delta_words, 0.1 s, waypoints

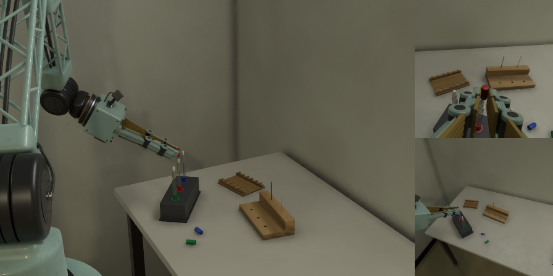R -125 719 1654, 85 52 2, 2 0 -100, 12. Base. Camera 895, -1 38 92, 100 3 0

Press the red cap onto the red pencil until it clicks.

R down 4 tipaway 0 close 12 B500501500
